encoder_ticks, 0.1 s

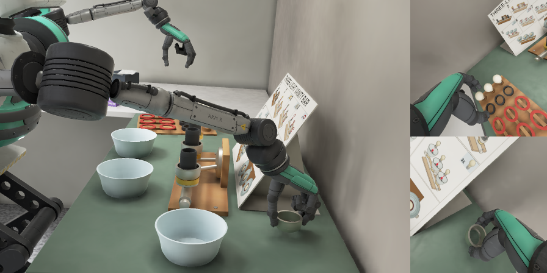R joints 116 26 -122 67 97 -35 23, 716 -125 34, 0 0 -100, 94 35 0, 48, tips 15 14 124, 24 78 125, 7 78 125, -10 40 62, -21 39 56. L joints 75 109 -49 87 112 -69 -22, 422 606 227, 0 0 -100, -100 6 0, 55, tips 15 -11 124, 23 -82 125, 7 -81 125, -10 -40 66, -21 -39 59. Torso joints 157. Base. Camera 534 -945 457, 0 95 -30, 100 2 6
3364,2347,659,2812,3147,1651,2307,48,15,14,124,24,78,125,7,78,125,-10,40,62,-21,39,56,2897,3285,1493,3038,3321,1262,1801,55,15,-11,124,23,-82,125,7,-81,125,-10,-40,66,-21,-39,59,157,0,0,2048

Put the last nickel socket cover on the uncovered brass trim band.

3411,2364,682,2824,3199,1606,2240,34,16,35,120,23,67,124,6,66,123,-10,40,59,-21,39,54,2898,3286,1496,3039,3321,1259,1802,56,15,-11,124,23,-82,125,6,-82,125,-10,-40,66,-21,-39,59,156,0,0,2048
